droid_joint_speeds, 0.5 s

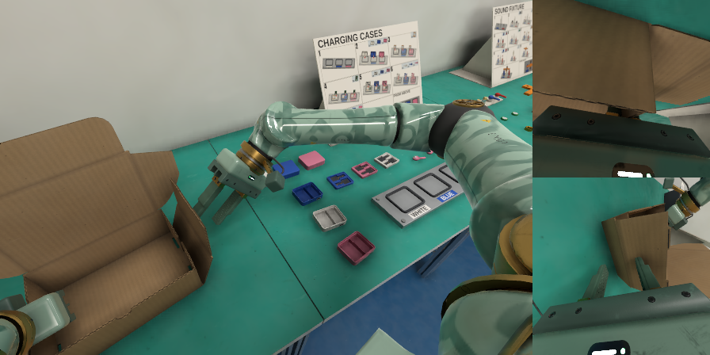R joints 81 61 -78 109 136 -59 46, 489 -144 87, 0 79 -61, 1 61 79, 49. L joints 94 42 -102 127 66 -96 123, 511 147 24, 56 0 -83, 1 100 0, 3. Torso joints 210. Base. Camera 189 -50 467, 57 -44 -69, -61 -79 0

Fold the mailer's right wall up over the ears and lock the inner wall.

[0.20, -0.28, -0.23, 0.03, -0.33, 0.20, 0.34, 0.47, 0.00, 0.00, 0.00, 0.00, 0.00, 0.00, 0.00, 1.00, -0.001, 0.000, 0.000, 0.000]
